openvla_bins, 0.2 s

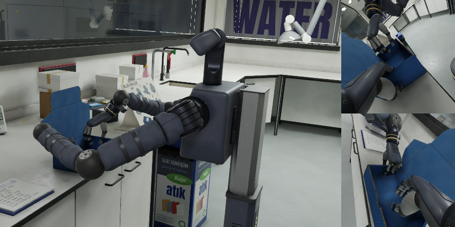R -326 124 1664, -11 97 21, -92 -2 -39, 25, tips 15 25 125, 21 65 126, 4 66 126, -13 67 121, -28 73 110. L -409 209 1562, 1 91 42, -36 39 -85, 3, tips 16 -41 121, 22 -59 124, 5 -59 122, -12 -59 120, -27 -62 109. Base. Camera 622, 6 -97 -23

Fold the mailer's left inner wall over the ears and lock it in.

128 123 104 127 133 131 42 128 130 128 128 124 128 128 125 128 128 125 128 128 125 128 128 128 128 128 128 128 0 128 128 128 128 128 128 128 128 128 128 128 128 128 128 128 128 128 128
